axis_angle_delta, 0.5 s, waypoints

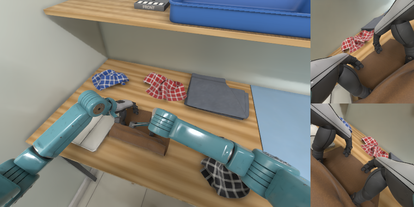R 483 70 798, -1 18 -98, 100 -4 -2, 82, tips 15 -1 124, 21 94 125, 4 98 125. L 504 178 797, -6 -16 -98, -96 28 1, 76, tips 15 -2 125, 21 -92 125, 4 -96 125. Base. Head 9 49. Camera 158 12 1324, 65 10 -75, 15 -99 0

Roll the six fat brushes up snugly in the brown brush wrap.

right position: -0.1 0.0 -0.3; rotation: 0.04 1.00 -0.01 0.5; gripper: 8.6; thumb: 0.0 0.0 0.0; index: 0.0 0.2 0.0; middle: 0.0 0.5 0.1
left position: -0.2 0.1 -0.3; rotation: 0.14 0.99 0.02 0.6; gripper: 8.0; thumb: 0.0 0.0 0.0; index: 0.0 0.0 0.0; middle: 0.0 -0.3 0.1
base: 0.0 0.0 0.0
